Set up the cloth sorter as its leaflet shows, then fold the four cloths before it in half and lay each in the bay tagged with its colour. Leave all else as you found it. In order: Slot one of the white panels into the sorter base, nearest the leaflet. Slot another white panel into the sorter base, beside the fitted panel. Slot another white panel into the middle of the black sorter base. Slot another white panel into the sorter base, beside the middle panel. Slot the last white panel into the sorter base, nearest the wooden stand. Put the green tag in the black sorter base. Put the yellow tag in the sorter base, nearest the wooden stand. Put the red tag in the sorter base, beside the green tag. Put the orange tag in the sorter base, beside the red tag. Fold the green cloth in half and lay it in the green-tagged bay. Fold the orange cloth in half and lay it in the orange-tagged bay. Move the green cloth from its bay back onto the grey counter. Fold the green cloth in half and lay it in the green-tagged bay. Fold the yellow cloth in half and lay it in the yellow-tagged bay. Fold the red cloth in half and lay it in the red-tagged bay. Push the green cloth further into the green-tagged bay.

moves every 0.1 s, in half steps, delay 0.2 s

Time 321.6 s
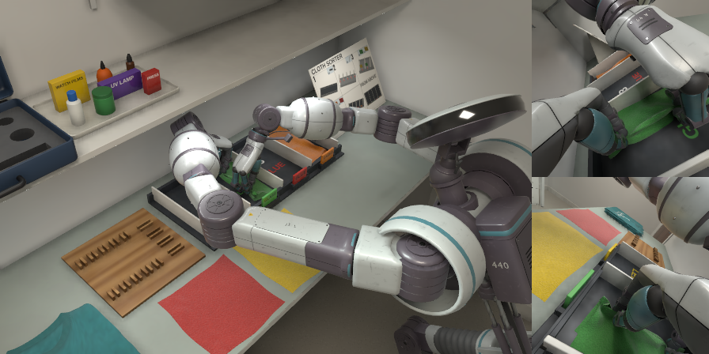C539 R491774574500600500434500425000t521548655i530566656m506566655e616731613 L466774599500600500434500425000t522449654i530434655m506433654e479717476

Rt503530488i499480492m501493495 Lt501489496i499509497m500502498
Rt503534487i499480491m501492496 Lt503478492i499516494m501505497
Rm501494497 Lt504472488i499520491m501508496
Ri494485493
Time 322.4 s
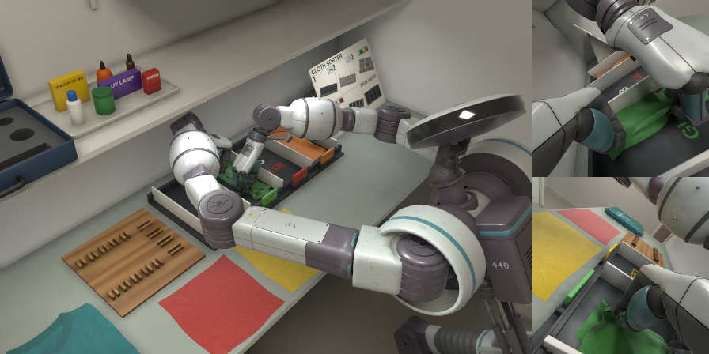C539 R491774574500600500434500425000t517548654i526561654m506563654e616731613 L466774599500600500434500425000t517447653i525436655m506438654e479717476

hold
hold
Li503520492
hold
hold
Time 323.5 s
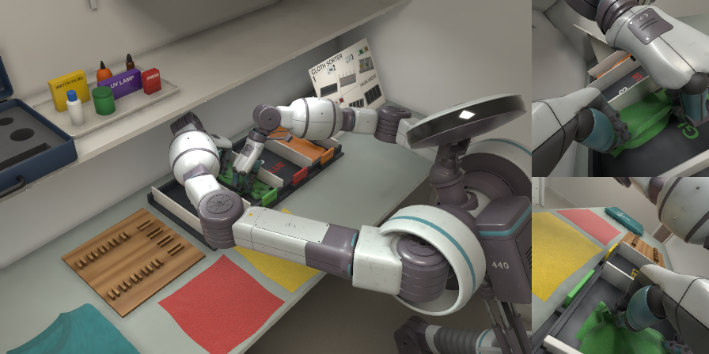C539 R491774574500600500434500425000t519548655i531560654m506563654e616731613 L466774599500600500434500425000t520443652i535443653m506436654e479717476

R500492502 L500490500
R500488502 L500488500i495512494e498486500
R502482500 L502484500i496513494
R502482500e500484504 L502482502
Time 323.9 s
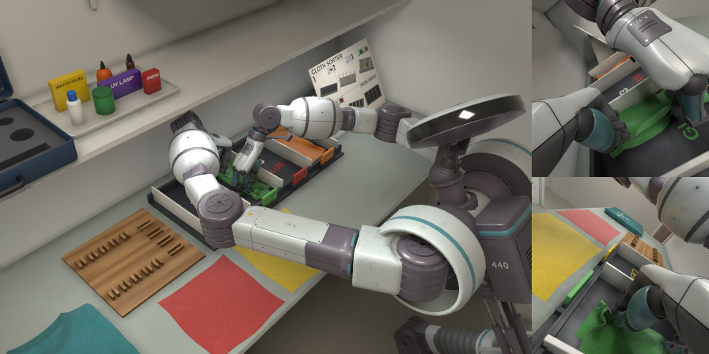C539 R491773575500600500434500425000t519548655i531560654m506563654e616731613 L466772599500600500434500425000t519442652i533442653m506435654e479716476

R502482502 L502482502t507478491i498515493
R500482502 L502482502i494510495
R500482502 L502482500
R500482500 L502482500i496512494
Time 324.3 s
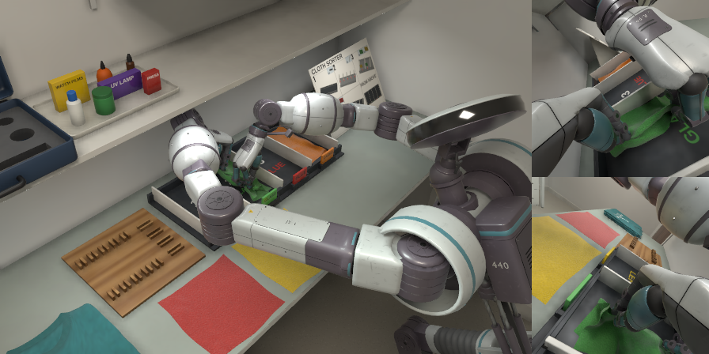C539 R492769575500600500434500425000t519548655i531560654m506563654e616728614 L466769599500600500434500425000t519441651i534443653m506435655e479714476

R502484500 L500484500i497513494
R500486500 L502486502i498514494
R500490502 L502490502t506508502i503494502m500502499
R500494502 L502492500t506508502
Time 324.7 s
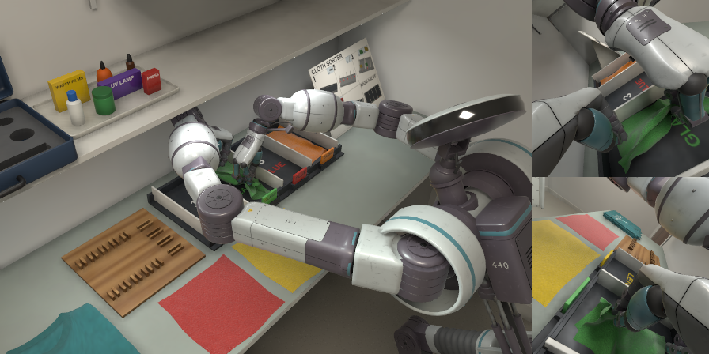C539 R492765575500600500434500425000t519548655i531560654m506563654e616727614 L467765599500600500434500425000t515441651i527442653m505433656e479712476

L500496500t505508501i504493502m500501500
hold
R500500500 Lt503505501i502493502
Lt503503500i502493502
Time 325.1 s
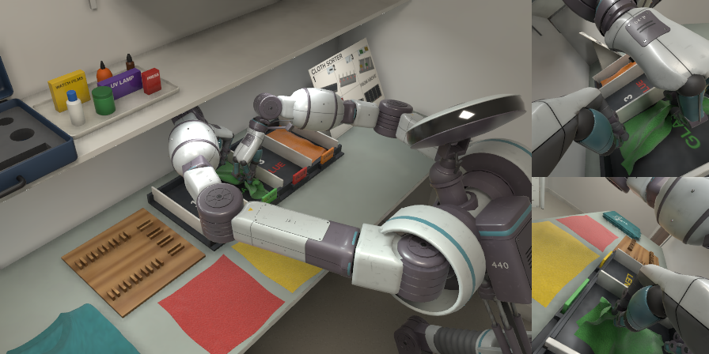C539 R492764575500600500434500425000t519548655i531560654m506563654e616726614 L467764600500600500434500425000t516444651i530443653m505433656e479711476

Lm500502499
Li503492502
Lt502502501i503490503
R500498500 L500500498t502505502i504488504m500498500
R502496502 L502498496t501517502i504479504m500491500
R502492502 L502494494t500525502i502472503m499479501
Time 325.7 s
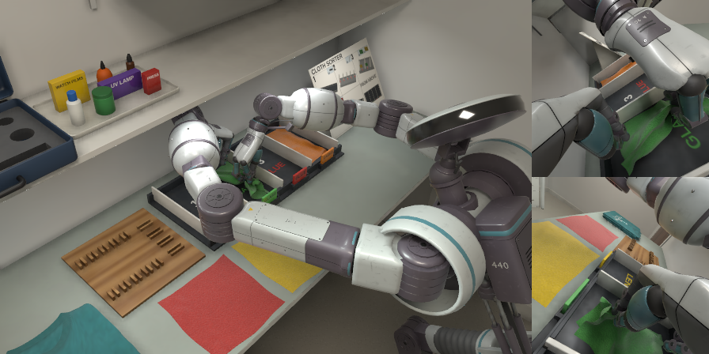C539 R492764575500600500434500425000t519548655i531560654m506563654e616726614 L467764600500600500434500425000t516446650i532443653m505433656e479711476

R504490504 L504492494t501525500i499475500m500484499
R506486506 L504492492t502516500i498486499m501486499
R506486506 L506490488t502507500i498493498m501493499
R506484506 L506490488t502502501i498498499
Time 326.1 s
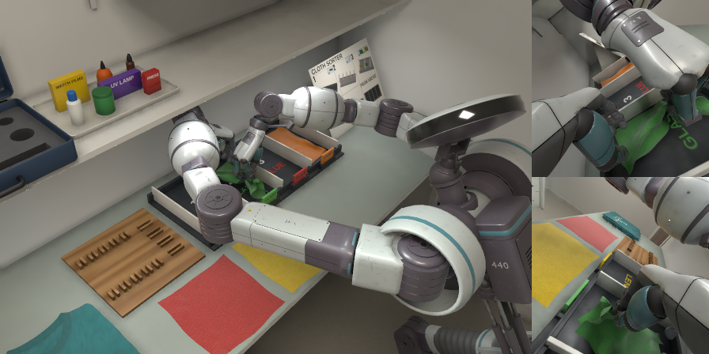C539 R492762576500600500434500425000t519548655i531560654m506563654e616725614 L468763598500600500434500425036t517471652i534413657m504416655e478711475

R506486506 L504490490t502500501
R504488506 L504494492
R502492504 L504496494i499500500
R502494502 Lt501499500i499501500m501501500
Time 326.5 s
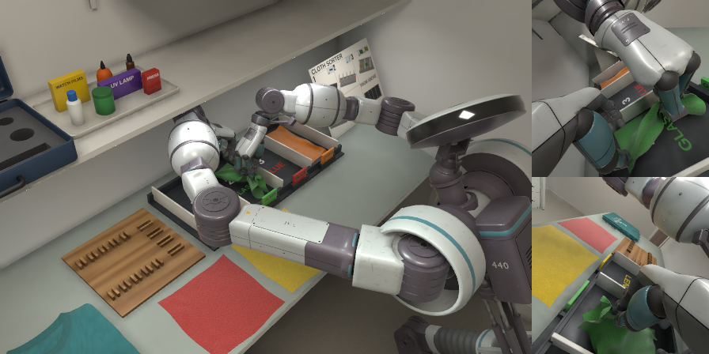C539 R494759577500600500434500425000t519548655i531560654m506563654e617724615 L469761596500600500434500425045t520475653i532410655m505410655e477710472

L500498500
Li499501500
L500500500
hold
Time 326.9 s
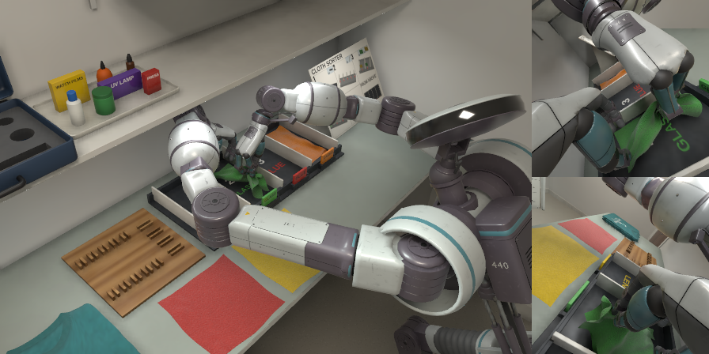C539 R494758578500600500434500425000t519548655i531560654m506563654e618724615 L469760596500600500434500425044t521474653i531410655m506411655e477710471

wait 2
L502504500
L502508498e498494498
L502514498e498498498
L504518498
L506524496
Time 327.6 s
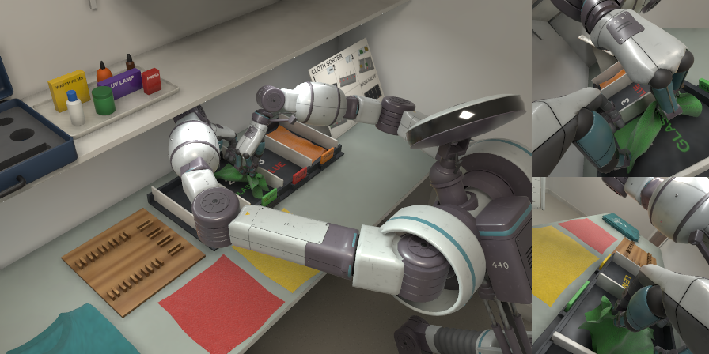C539 R494758578500600500434500425000t519548655i531560654m506563654e618724615 L469761595500600500434500425043t521474653i530411655m506411655e477710471

L504526494
L504528494
L506528496
L506526496
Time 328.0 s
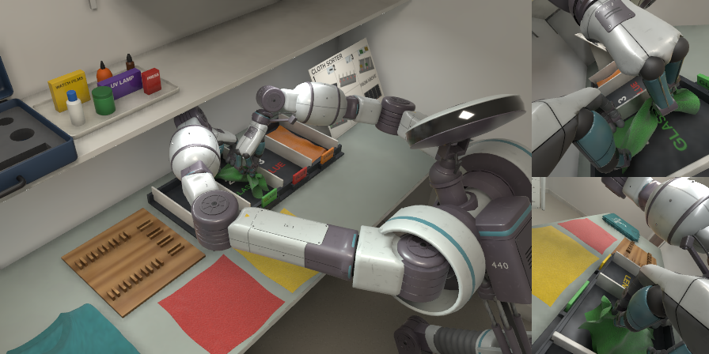C539 R494758578500600500434500425000t519548655i531560654m506563654e618724615 L470766595500600500434500425043t521474653i530411655m506411655e476712470

L504522496
L502516498
L502510498
hold
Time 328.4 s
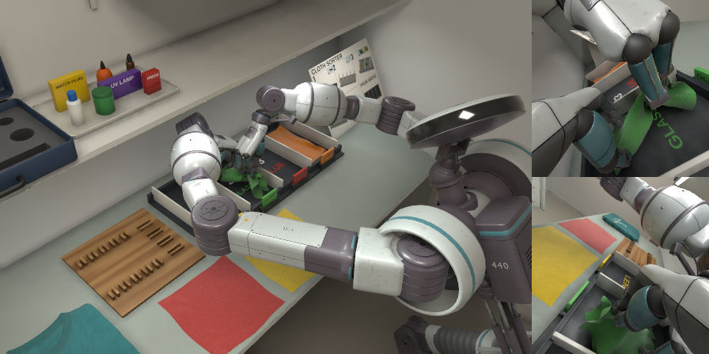C539 R494758578500600500434500425000t519548655i531560654m506563654e618724615 L471771594500600500434500425043t521474653i530411655m506411655e476715468

hold
hold
Lt501498501i500506500m500504500
Lt501494501i500509500m500508500
Lt501491500i500512499m500511499
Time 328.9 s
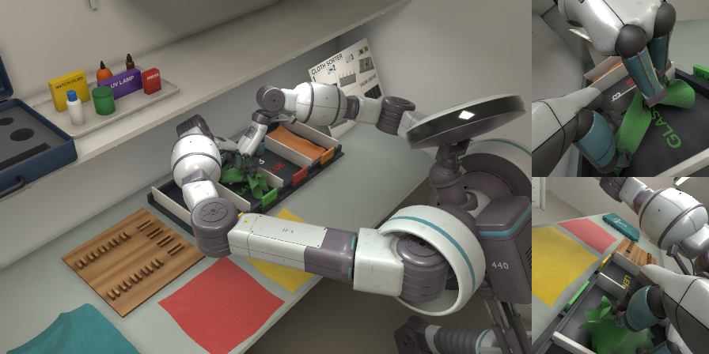C539 R494758578500600500434500425000t519548655i531560654m506563654e618724615 L472773593500600500434500425043t521474653i530411655m506411655e476716468

Lt500489500i500507500m500511500
Lt500489500i500507500m500505500
Lt500497500i500504500m500504500
Lt500497500
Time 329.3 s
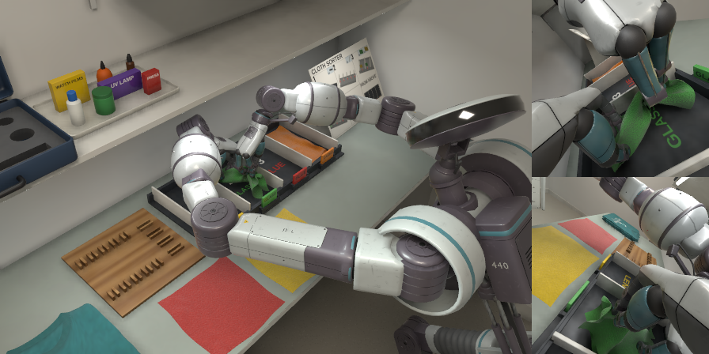C539 R494758578500600500434500425000t519548655i531560654m506563654e618724615 L472773593500600500434500425021t522464653i530422655m506423655e476716468

Lt500496499i500504499m500503499
Lt501487496i500509497m500504498
Lt502482494i499513496m500506498
Lt501489497i499508498m500504499
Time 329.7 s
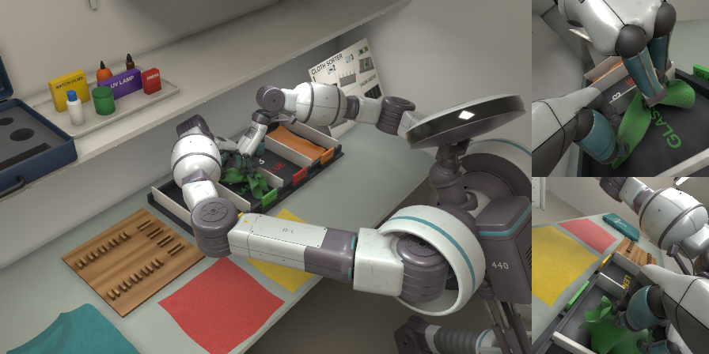C539 R494758578500600500434500425000t519548655i531560654m506563654e618724615 L472773593500600500434500425012t522459653i530427654m506426654e476716468

Lt500496499i500503499
Lt500498500i500502500
Lt500500501i500501500m500500501
Lt500502501i500500501m500499501
hold
Lm500500501
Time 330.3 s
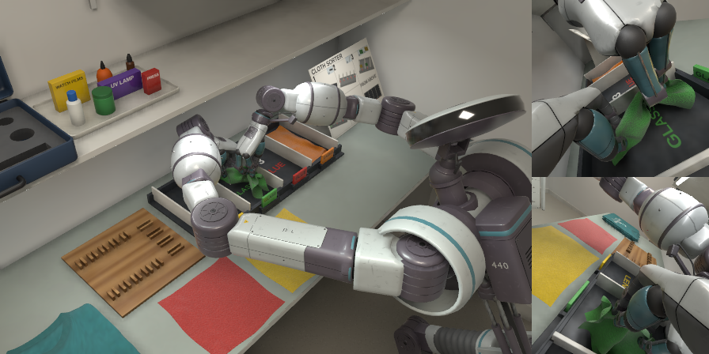C539 R494758578500600500434500425000t519548655i531560654m506563654e618724615 L472773593500600500434500425001t522452652i530432654m506430654e476716468

Lt500502501
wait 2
Lm500501500
hold
Lt500495499i500503499m500503499
Lt501486496i500509497m500505498
Lt502478491i499514494m500508496
Lt502477491i499515494m500507497
Li499516494
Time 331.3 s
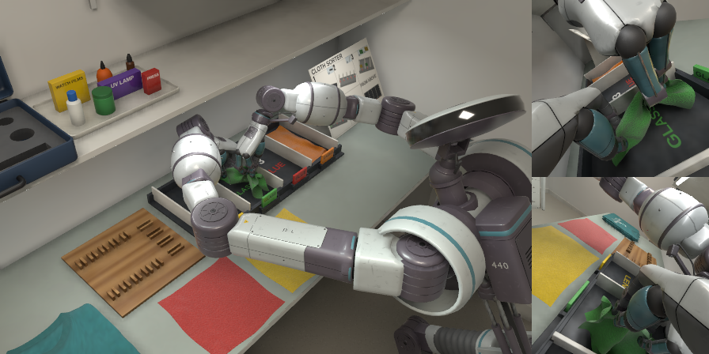C539 R494758578500600500434500425000t519548655i531560654m506563654e618724615 L472773593500600500434500425000t522452652i530433654m506432654e476716468

hold
Lt503477491m501505498
Li500516493
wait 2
Lm500505497
L500500502
L500496502
R498498502 L500490504
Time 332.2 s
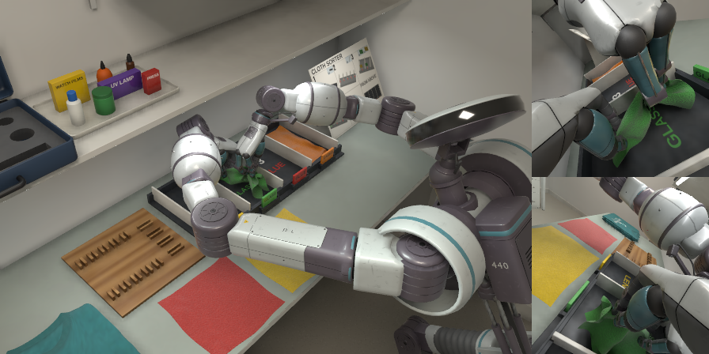C539 R494758578500600500434500425000t519548655i531560654m506563654e618724615 L472773593500600500434500425000t521452652i529434654m506435653e476716468

L498486506
R498496502 L496482508
R500496502 L496480508e502482510
R498494502 L496478510
